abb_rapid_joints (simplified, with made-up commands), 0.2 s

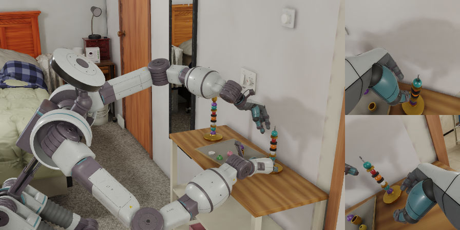R joints 87 38 -41 89 68 -43 61, 941 -106 900, 14 85 -50, 99 -16 -1, 59, tips 22 19 153, 30 98 155, 6 98 154. L joints 143 23 -104 78 62 -72 120, 1002 38 1026, 37 -33 -87, -66 -75 0, 22, tips 22 -28 154, 22 -87 155, 9 -54 93. Torso joints 289. Base. Camera 370 -1829 1787, 10 93 -34, 99 -10 0
T_ROB_R: MoveAbsJ [86.9,38.0,-41.3,88.6,68.2,-43.2,60.6], v10, fine, tool0;
T_ROB_R: g_MoveTo 58.7;
T_ROB_R: Set_thumb [21.6,18.6,153.2];
T_ROB_R: Set_index [29.7,97.6,154.8];
T_ROB_R: Set_middle [5.9,97.9,154.3];
T_ROB_L: MoveAbsJ [142.9,23.0,-103.7,77.9,62.4,-71.9,120.3], v10, fine, tool0;
T_ROB_L: g_MoveTo 22.1;
T_ROB_L: Set_thumb [21.7,-28.2,153.8];
T_ROB_L: Set_index [22.2,-87.2,155.0];
T_ROB_L: Set_middle [8.9,-54.1,92.9];
Set_torso [289.5];
Set_base [0.0,0.0,0.0];

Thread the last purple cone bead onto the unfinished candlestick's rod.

T_ROB_R: Set_thumb [21.7,18.5,153.2];
T_ROB_R: Set_index [29.7,97.4,154.8];
T_ROB_R: Set_middle [5.9,98.4,154.5];
T_ROB_L: MoveAbsJ [142.9,23.0,-103.7,77.9,62.5,-71.9,120.2], v10, fine, tool0;
T_ROB_L: g_MoveTo 30.5;
T_ROB_L: Set_thumb [20.7,-21.2,154.8];
T_ROB_L: Set_index [21.2,-97.2,156.0];
T_ROB_L: Set_middle [8.9,-54.2,93.1];
